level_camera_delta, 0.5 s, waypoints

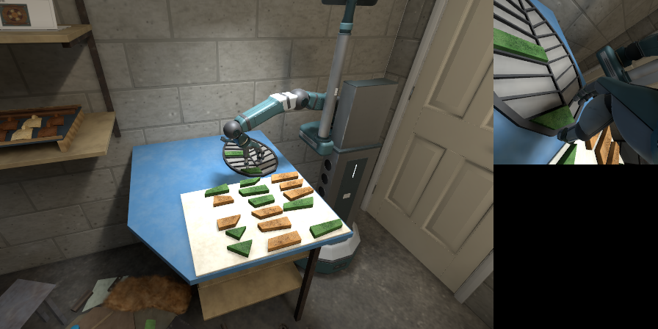R 48 648 1015, 13 98 -12, 71 -1 70, 66, tips 15 6 125, 21 88 126, 4 88 126. Base. Camera 711, 1 54 84, 100 -2 0

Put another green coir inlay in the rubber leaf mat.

R500500500500500500501t500500500i500500500m500500500 B491500500
